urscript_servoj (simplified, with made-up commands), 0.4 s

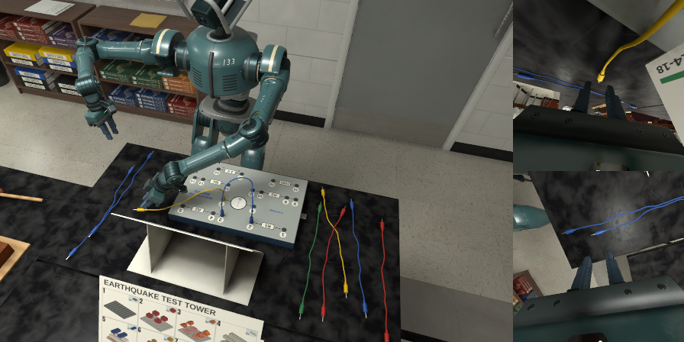R joints 80 83 -77 120 -83 88 -49, 361 -340 990, 1 15 -99, 100 -8 0, 26. L joints 81 2 -109 62 -73 32 -24, 535 -143 851, 16 -60 -78, 97 25 0, 26. Torso joints 406. Base. Camera 1206 442 1883, -66 -16 -73, -26 97 2
right: servoj([1.3994, 1.4511, -1.3388, 2.0924, -1.4437, 1.5313, -0.8525])
right: rq_move(196)
left: servoj([1.4072, 0.0319, -1.9072, 1.0901, -1.2816, 0.5522, -0.4210])
left: rq_move(194)
set_torso([0.406])
set_base([0.000, 0.000, 0.0000])

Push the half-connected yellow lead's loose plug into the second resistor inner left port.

left: servoj([1.2931, -0.0397, -1.8649, 0.9262, -1.2600, 0.5292, -0.5477])
set_base([0.000, 0.000, 0.0001])
